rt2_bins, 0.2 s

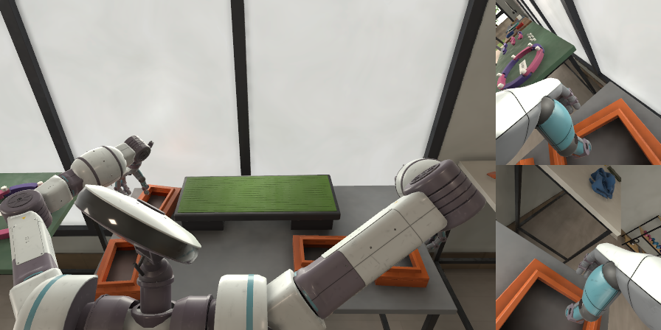R 605 -778 100, -12 22 -97, -9 -97 -21, 73, tips 21 11 153, 30 104 155, 6 104 155. L 897 325 101, -4 -20 -98, -18 -96 21, 73, tips 21 -11 153, 30 -105 155, 6 -105 154. Base. Camera -309 -233 1065, 82 4 -57, 3 -100 -4

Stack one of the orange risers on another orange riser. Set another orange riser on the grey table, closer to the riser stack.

0 127 128 126 128 128 128 102 128 130 128 128 127 128 128 127 128 128 128 126 128 128 128 101 128 126 128 128 129 129 128 130 128 128 128 128
